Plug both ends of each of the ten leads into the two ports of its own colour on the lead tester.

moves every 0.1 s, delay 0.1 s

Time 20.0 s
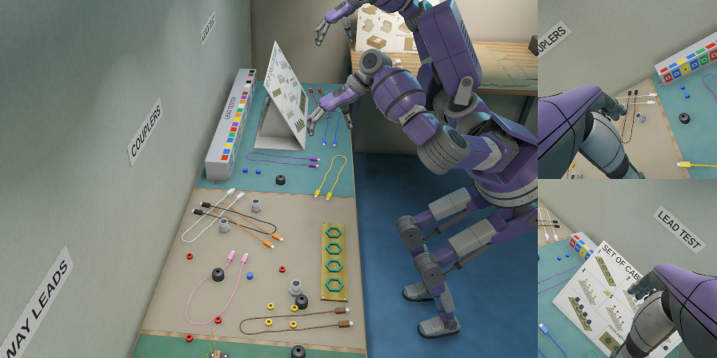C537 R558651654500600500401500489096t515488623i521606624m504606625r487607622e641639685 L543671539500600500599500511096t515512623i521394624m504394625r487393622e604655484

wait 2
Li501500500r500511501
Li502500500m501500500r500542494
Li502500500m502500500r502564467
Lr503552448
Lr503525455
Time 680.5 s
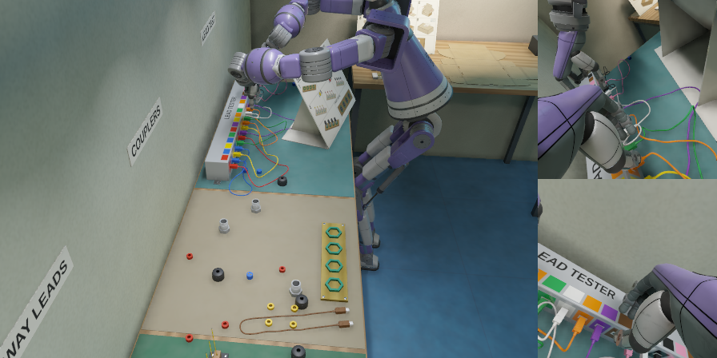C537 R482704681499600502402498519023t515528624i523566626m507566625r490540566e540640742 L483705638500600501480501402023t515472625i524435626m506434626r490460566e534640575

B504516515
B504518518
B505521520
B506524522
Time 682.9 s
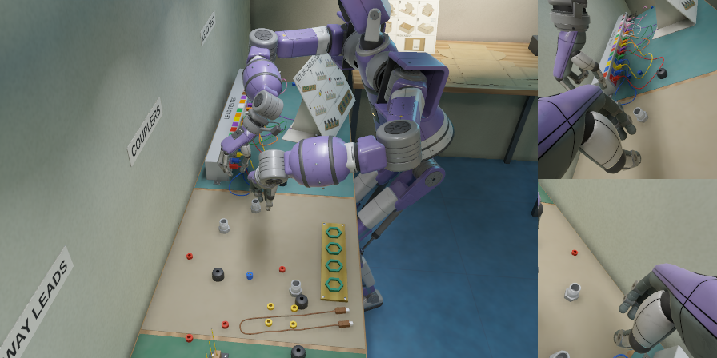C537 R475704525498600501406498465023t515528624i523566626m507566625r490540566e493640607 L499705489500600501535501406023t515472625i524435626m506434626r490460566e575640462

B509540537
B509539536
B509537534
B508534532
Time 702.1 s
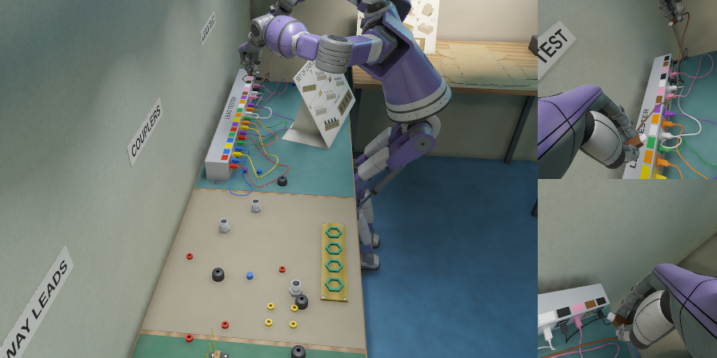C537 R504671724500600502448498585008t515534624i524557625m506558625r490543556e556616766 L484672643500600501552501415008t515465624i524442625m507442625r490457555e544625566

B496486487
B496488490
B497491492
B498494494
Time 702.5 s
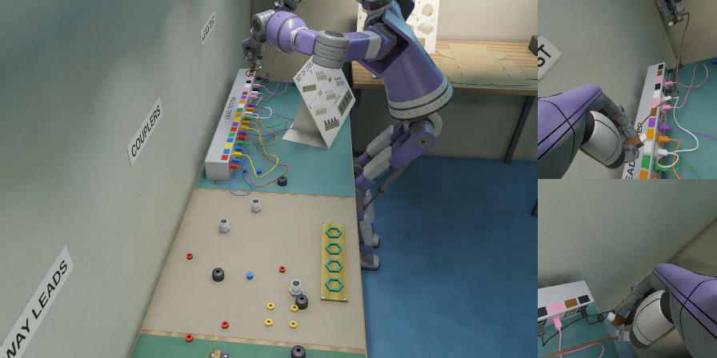C537 R508671732500600502451498587008t515534624i524557625m506558625r490543556e562616773 L486672653500600501549501413008t515465624i524442625m507442625r490457555e543625573

hold
hold
Lt502485495
hold
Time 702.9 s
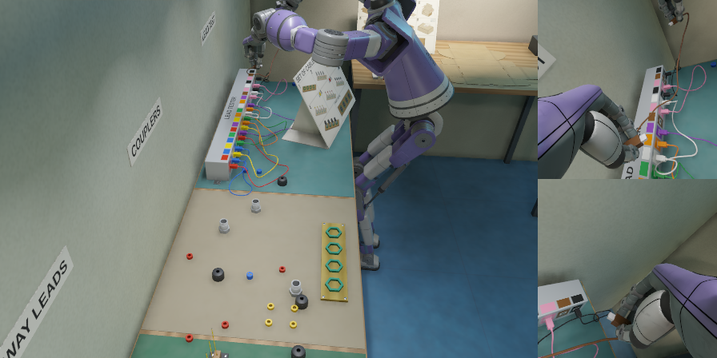C537 R509671734500600502451498587008t515534624i524557625m506558625r490543556e563616773 L487672654500600501549501413008t515465624i524442625m507442625r490457555e543625574

hold
R496506500501503500500t501515495i498491497m500493496e496496493 L501503501500495500500t503483494i498509497m499509496
R491514500502507500500t502518494i498490497m500491496e492493486 L501506502500489500500t503480493i498511496m499510495e501507497
R485528501502512500500i498490496e486496479 L501511502500480500500e500505499
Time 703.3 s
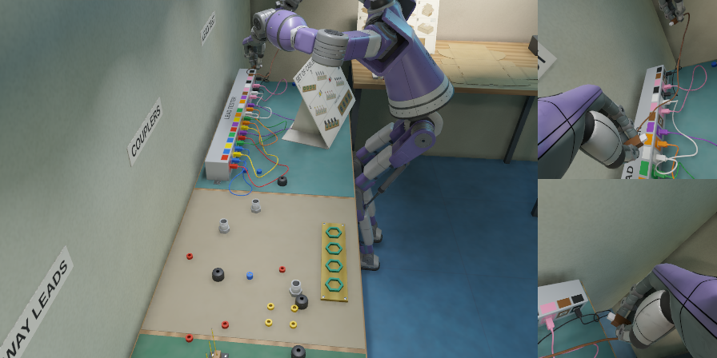C537 R508673734500600503454497589008t515534624i524557625m507558625r490543556e561614771 L487673655500600501553501415008t515465624i524442626m507442625r490457555e543626574

R481541503500517500500m499492496e480509477 L501516503500472500500
R479549504499520500500e476524478 L502517505500468500500
R478551505499521501500e476533479 L502518505500467500500
R478552504500521501500 L502517505500466500500
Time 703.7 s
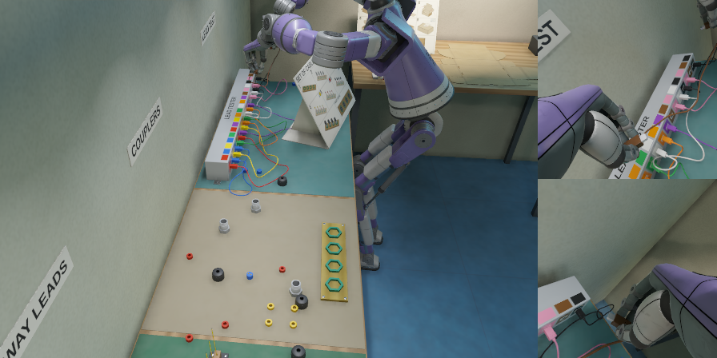C537 R501690735502600503477497597008t515534624i524557625m507558625r490543556e552622762 L488679656500600501581501441007t515465624i524442626m507442625r490457555e542626575

R479552504500520501500 L502518505500466500500
R483547503500517501500 L502516505501466501500
R488544503499512501500 L502519505501466500500
R493538501499507501500 L502519505500466500500e475493532
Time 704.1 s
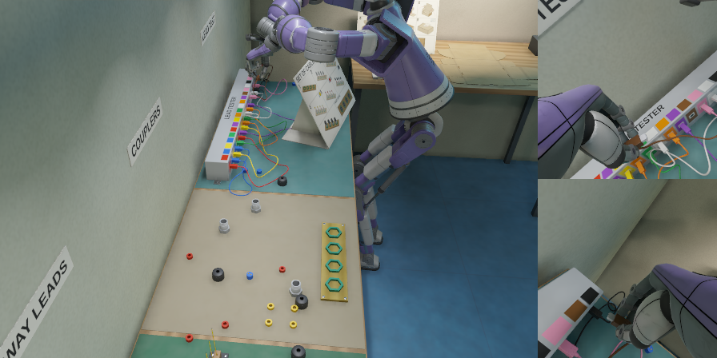C537 R493710737502600502503498600008t515534624i524557625m507558624r490543556e546638753 L489687658499600501599501485007t515465624i524442626m507442625r490457555e534625583

R496531500500503501500 L502518505500467500500e475495536
R498527500 L502518505500466500500e476496538
R499525501 L503519505500466500500
R497514500 L502517505500466500500
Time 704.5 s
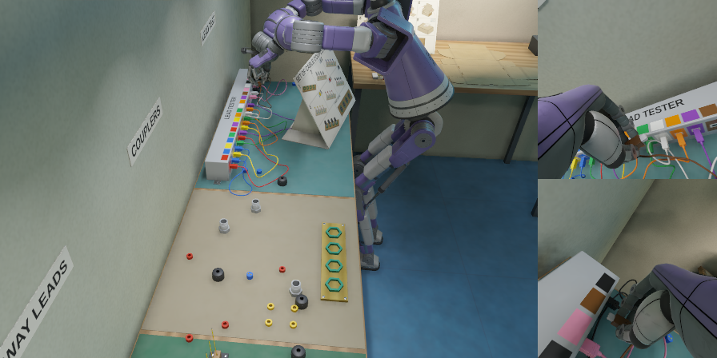C537 R491723737501600502508498600008t515534624i524557625m507558624r490543556e544646750 L489694660499600500595501532007t515465624i524443625m507442625r490457555e524624598

R497505500 L502517505500468500500
R498500500 L501514503500475500500
L501509502500484500500
L501504501500492500500
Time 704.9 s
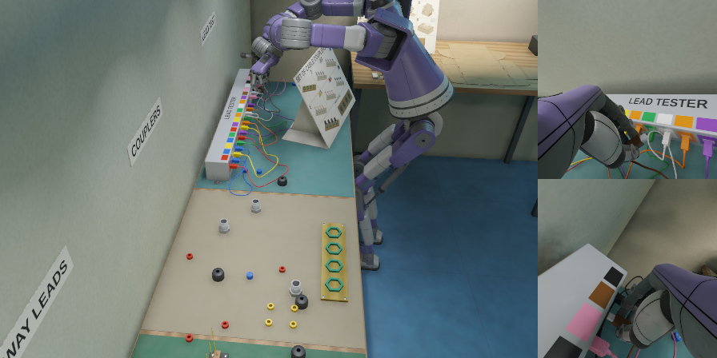C537 R490726737501600502508498600008t515534624i524557625m507558624r490543556e544647749 L490700661499600500575501566007t516465624i524443625m507442625r490457555e519627609

R500500500
hold
hold
R499501500499500500500
R497502500499501500500
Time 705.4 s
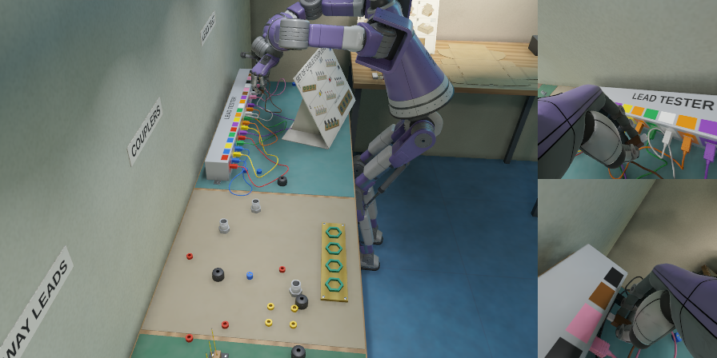C537 R490726737501600502507498600008t515534624i524557625m507558624r490543556e544647749 L490701662499600500572501570007t516465624i524443625m507442625r490457555e519628610

R496502500499501500500
R495502500499501501500
R494502500499501505500
R495502500500500508500 Lt502479492m499509496
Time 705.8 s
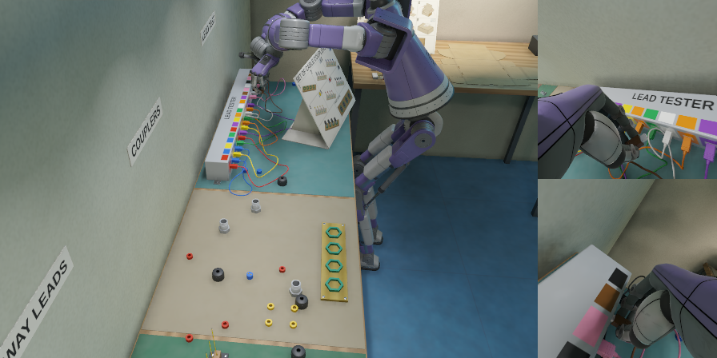C537 R488727737499600500509500600008t515534624i523557625m507558624r490543556e544648748 L490701662499600500572501569007t516465624i524443625m507442625r490457555e519628610

R497502500501500509500t502519493i498491497
R497501500501500508500
R497501500500500505500
hold
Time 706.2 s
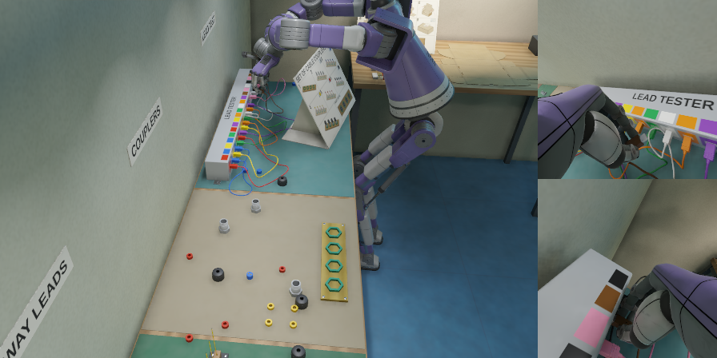C537 R488727737489599501509500600008t514535624i523557625m506557624r490543556e545647751 L491701662499600500572501569007t515465624i524443626m507442625r490457555e519628610

hold
R495500501500500499500t504522492i498488496m499491496
R493500501500500497500t504526489i498487495m499489495
R490499501499499495500t505527489
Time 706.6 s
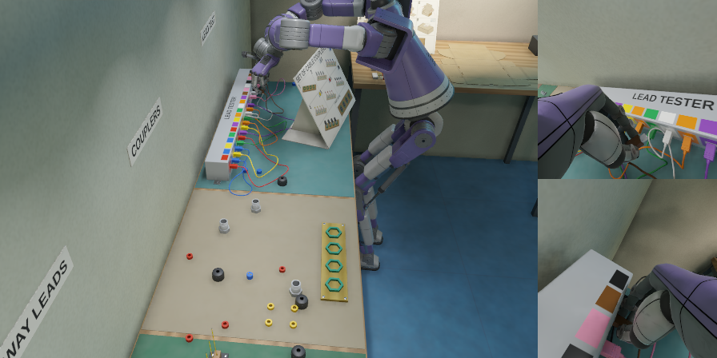C537 R487727737491600501510500600007t514535624i523557625m506557624r490543556e545648750 L491701661499600500572501569007t515465624i524443626m507442625r490457555e519628610

R489499501499499493500i498487494
R489499501499500493500
R491499501499500496500
R491500502499499498500
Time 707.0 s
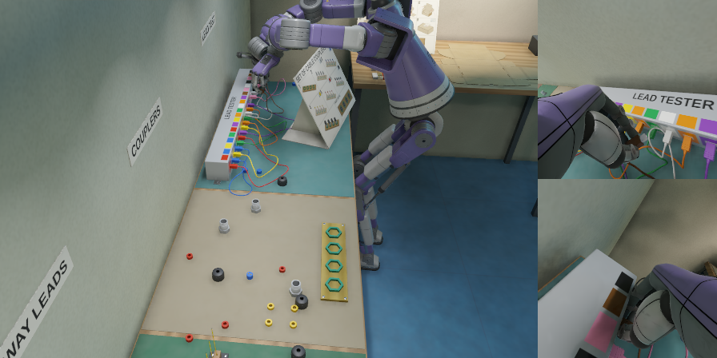C537 R486727737500600500511500599007t514535624i521557625m506557624r490543556e543650745 L491701661499600500572501569007t515465624i524443626m507442625r490457555e519628610

hold
R492500502
hold
Rt503520492i500490496m500491496
R493500502t501507498i500496499m500497499
R495500502t500499500i500501500m500501500
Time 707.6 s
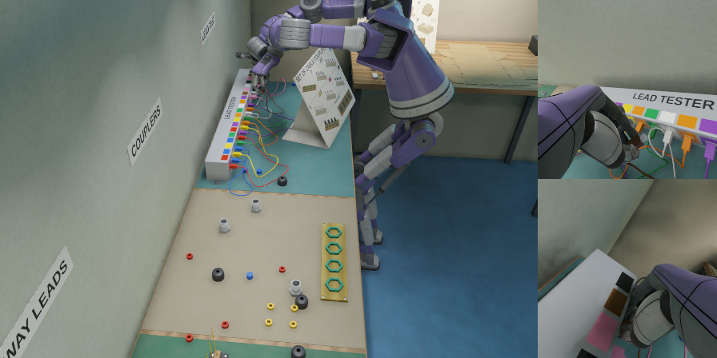C537 R486727737500600500511500599008t513535624i521557625m506558625r490543556e543650745 L491701661499600500572501569007t515465624i524443626m507442625r490457555e519628610

R498500501t500499500i500501500
R502501500t501499500i500502500m500502500
R506502500t501498500i500503500m500502500
R509503500499501499500t501496500i500504500m500504500
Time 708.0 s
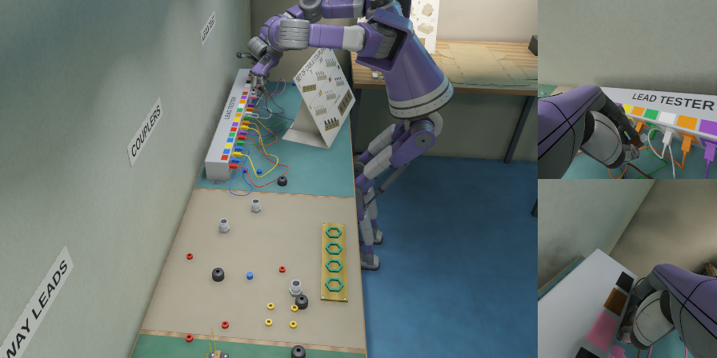C537 R486727737500600500509500600012t514532624i520560626m506560625r490543556e544649747 L490701662499600500572501569007t515465624i524443626m507442625r490457555e519628609

R509502499t500496500
R506502499t500498500m500504500
Ri501501500r500499502
R501500500t501500500i502501500m500501500r500499505
